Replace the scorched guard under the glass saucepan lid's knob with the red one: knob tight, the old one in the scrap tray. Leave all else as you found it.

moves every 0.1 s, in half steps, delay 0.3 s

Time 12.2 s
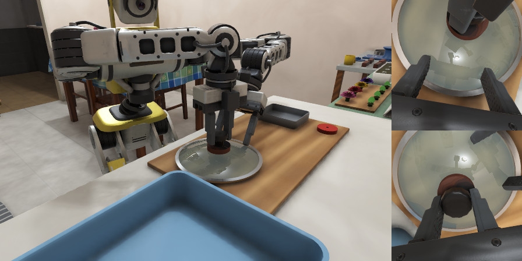C524 R513569387500600499579500562036e441519387 L521576401469581451415499553070e570532492

R498500500500388500500e500504498
R498500500500390500500
R498500500500390500500
R498500498500390500500
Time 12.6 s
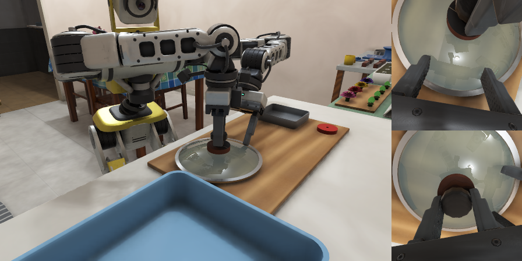C524 R513569387501600500499500600036e441521386 L521576401469581451415499553070e570532492

R498500498500390500500e502500500
R498500498500390500500
R500500498500388500500
R500500498498388500500
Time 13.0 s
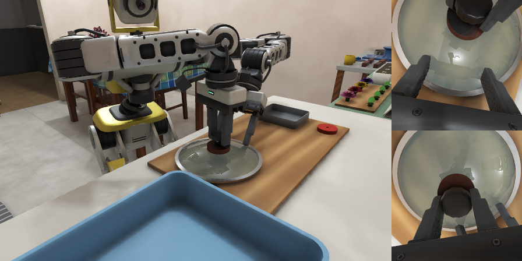C524 R513569387501600500434500575036e441523386 L521576401469581451415499553070e570532492

R500500498498390500500e500500500
R500500498500390500500
R500500498500390500500
R500500498500388500500
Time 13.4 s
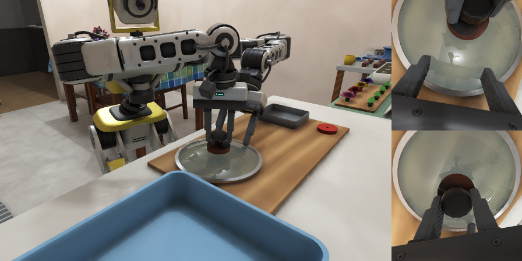C524 R512569387500600500400500504036e441524386 L521576401469581451415499553070e570532492

R502500498500388500500e498504500
R502500498500396498500
R502500498500434498500
hold
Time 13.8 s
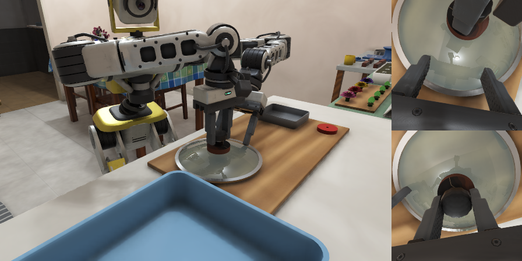C524 R512569387500600500436500423036e441525386 L521576401469582451415499553070e570532492

hold
hold
R502500500500502500510
R502500500500512500500
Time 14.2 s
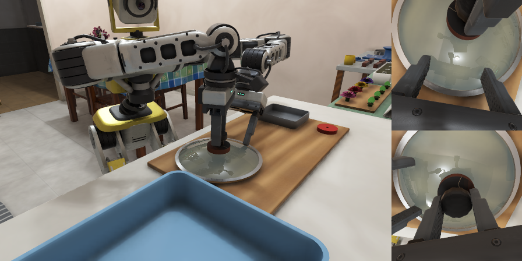C524 R512569387500600500471500404036e441526386 L521576401469581451415500553070e570532492

R500500500500550500500
R500502500500590498500e494492498
R500502500500610500500
R500500498500612500500
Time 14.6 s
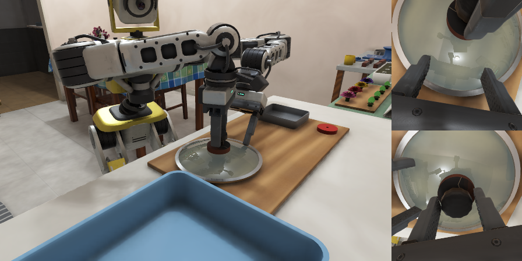C524 R512569387500600500464500407046e441525386 L521576401469581451415499553070e570532492

R502500500500612500500e500494502
R500500500500614500500
R500500500500614500500
R500500500502614500500e498492500
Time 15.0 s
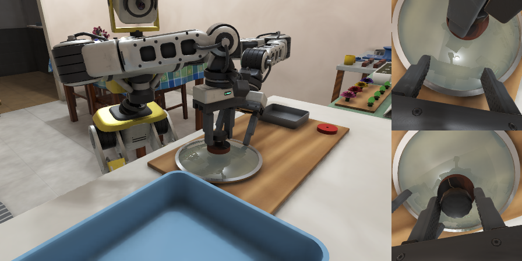C524 R512569387500600500408500460046e441524386 L521576401469581451415499553070e570532492

R500502500502614500500
R500500498500614500500
R500502500500612500500e500490502
R500500500500612500500
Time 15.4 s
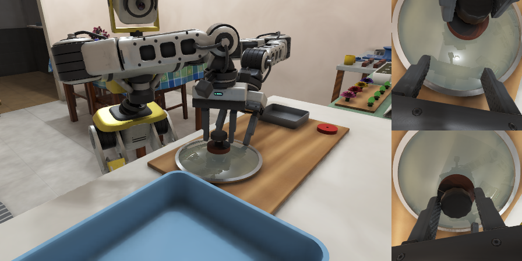C524 R512569387500600500409500541046e441523386 L521576401469582451415499553070e570532492

R500500500500614500500
R500500498500614500500
R500500498502614500500e500488502
R502500500502614500500
